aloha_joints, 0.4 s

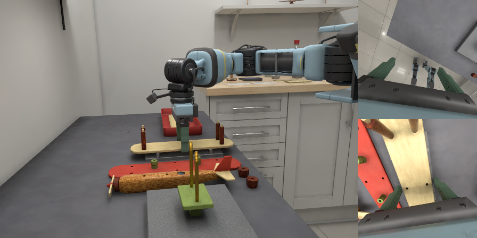R joints 120 87 -90 111 -91 88 38, 421 -484 34, 1 0 -100, -24 -97 0, 84. L joints 145 41 -90 112 -68 97 -108, 445 169 202, 0 0 -100, 0 -100 0, 110. Torso joints 323. Base. Camera 713 254 288, -35 -91 -22, -93 36 -3
[2.537, 0.724, -1.567, 1.963, -1.193, 1.699, -1.877, 1.00, 2.103, 1.510, -1.573, 1.933, -1.590, 1.529, 0.662, 0.76, 0.323, 0.000, 0.000, 0.000]

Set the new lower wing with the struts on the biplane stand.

[2.537, 0.724, -1.567, 1.963, -1.193, 1.699, -1.877, 1.00, 2.104, 1.510, -1.573, 1.933, -1.590, 1.530, 0.662, 0.63, 0.323, 0.000, 0.000, 0.000]
